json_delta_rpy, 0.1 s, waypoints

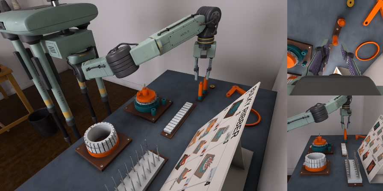R 750 245 139, -1 -1 -100, 96 30 -1, 32. Base. Camera 983 -438 516, -55 62 -55, 79 60 -11

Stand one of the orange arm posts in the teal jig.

{"arm": {"position": {"x": 0.0, "y": -0.2, "z": -4.1}, "rotation": {"roll": 0.0, "pitch": -0.1, "yaw": 0.0}}, "base": {"forward": 0.7, "left": -0.3, "turn_left": 0.1}}
